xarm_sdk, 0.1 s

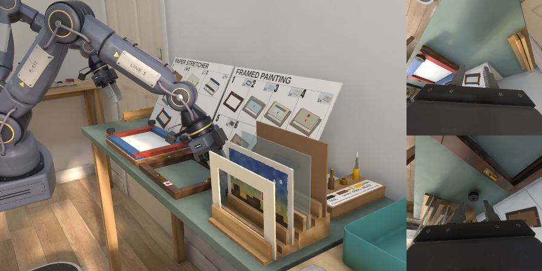R 486 -615 53, 29 -35 -89, 77 64 0, 42. L 486 144 124, 30 -32 -90, 71 70 -1, 42. Base. Camera -2 -1338 440, 48 82 -31, 85 -52 -5
right.set_servo_cartesian([485.6, -614.7, 53.0, 180.0, 26.9, 130.0])
right.set_gripper_position(325)
left.set_servo_cartesian([486.3, 143.7, 123.8, -179.3, 26.2, 134.7])
left.set_gripper_position(326)
base.move(0.0, 0.0, 0.0)

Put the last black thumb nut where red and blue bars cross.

right.set_servo_cartesian([486.7, -616.7, 36.9, 179.7, 26.8, 129.9])
left.set_servo_cartesian([486.4, 143.5, 123.8, -179.3, 26.2, 134.7])
base.move(-0.2, -0.2, 0.0)
